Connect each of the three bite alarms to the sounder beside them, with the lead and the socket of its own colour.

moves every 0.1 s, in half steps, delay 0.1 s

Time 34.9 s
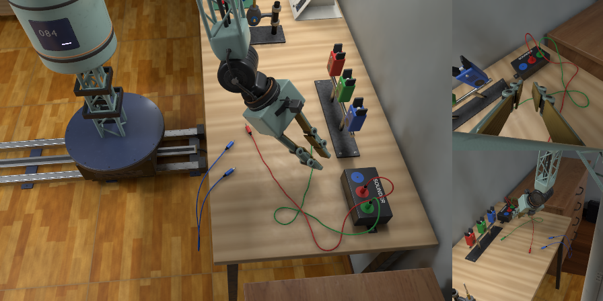C556 R556704385560576477438527426028e468531434

R496502537517530523500
R499504538518530523500
R502506536518530521500
R504508535517530519500
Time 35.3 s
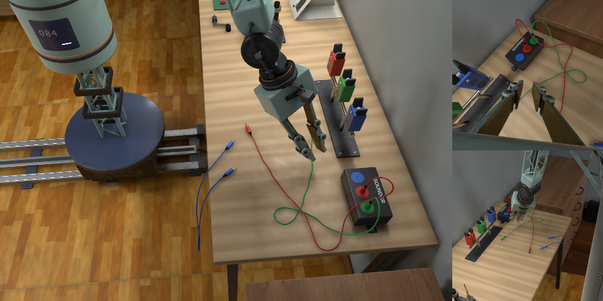C556 R554704392543587476420524445028e472527444

R508506534519530518500
R509506535518530516500
R511510535520530515500
R511512536520530515500
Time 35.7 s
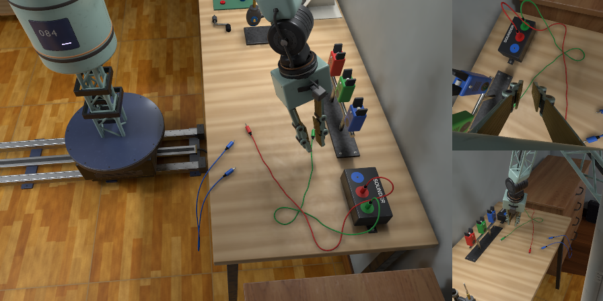C556 R556706400526595481407519468028e477528450

R512512534521528513500
R512510534521528513500
R512510532523528512500
R513512531523528512500
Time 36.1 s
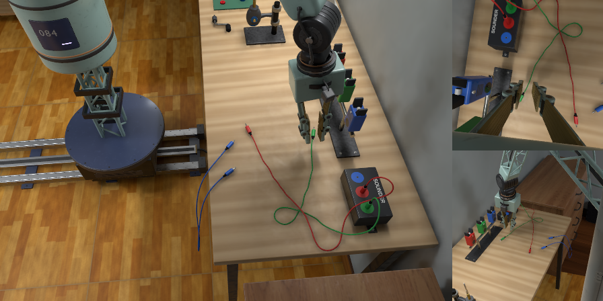C556 R558708408512599491401512492028e482534452

R513510529522526510500
R510510528521522508500
R507506521518518505500
R506504513512512503500
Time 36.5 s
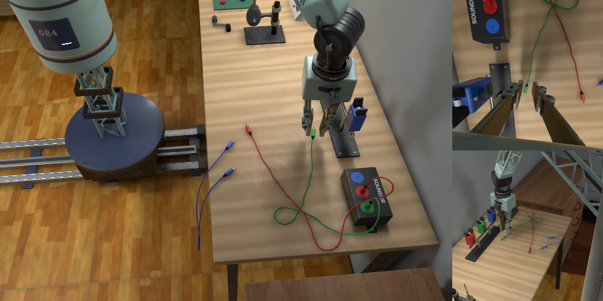C556 R560710414503600505401503513028e485542451

R503502507
R501502502
R498500501502500499500
hold
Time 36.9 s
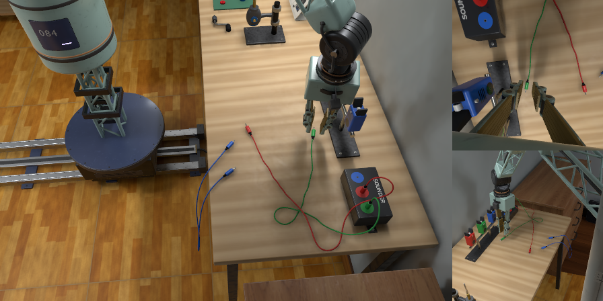C556 R561711416502600510402500518028e486545450

hold
hold
R500514500500502500500
R501528502500504500500
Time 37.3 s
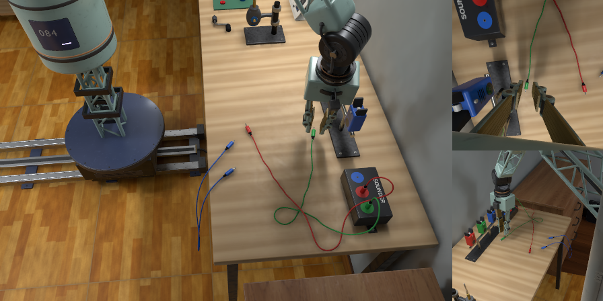C556 R561711416502599510402500518028e486545450

R502540504500506500500
R502542506500506500500
R502534506
R502524504
